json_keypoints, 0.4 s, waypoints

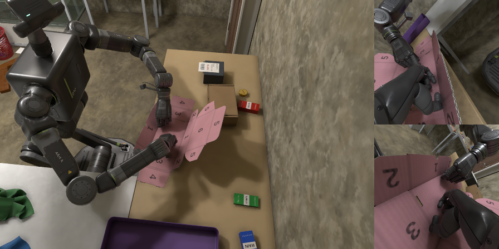R 477 -129 -3, 24 4 -97, -14 99 1, 11, tips 18 29 104, 18 66 105, 7 43 73, -10 40 65, -21 39 58. L 425 29 -1, 6 -1 -100, -1 100 -1, 13, tips 15 -26 107, 18 -66 107, 6 -43 74, -10 -40 66, -21 -39 60. Base. Camera 605 -732 1053, -4 58 -81, 100 9 1
{"right": {"points": [448.6, -133.7, 113.8, 479.4, -144.1, -2.7, 474.9, -113.4, -2.5], "thumb": [17.7, 28.8, 103.8], "index": [17.8, 66.1, 104.8], "middle": [6.7, 43.5, 73.2], "ring": [-10.3, 40.1, 65.1], "little": [-21.1, 39.4, 58.4]}, "left": {"points": [417.2, 29.2, 118.4, 424.5, 45.3, -1.5, 424.7, 11.8, -1.3], "thumb": [14.6, -26.3, 106.7], "index": [17.6, -66.2, 107.2], "middle": [6.5, -43.3, 73.9], "ring": [-9.8, -40.2, 66.3], "little": [-21.2, -39.0, 59.8]}, "base": [0.0, 0.0, 0.000]}

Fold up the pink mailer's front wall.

{"right": {"points": [448.8, -139.6, 105.5, 481.2, -150.7, -11.0, 472.9, -115.8, -11.0], "thumb": [17.4, 25.0, 105.8], "index": [17.1, 68.8, 107.2], "middle": [6.7, 43.5, 72.5], "ring": [-10.4, 40.2, 65.3], "little": [-20.6, 39.4, 58.4]}, "left": {"points": [400.7, 19.8, 112.0, 405.1, 38.8, -7.9, 409.0, 0.8, -7.7], "thumb": [22.0, -25.3, 107.7], "index": [16.5, -72.7, 110.7], "middle": [6.4, -42.9, 74.1], "ring": [-9.8, -40.3, 66.4], "little": [-20.5, -39.0, 59.9]}}
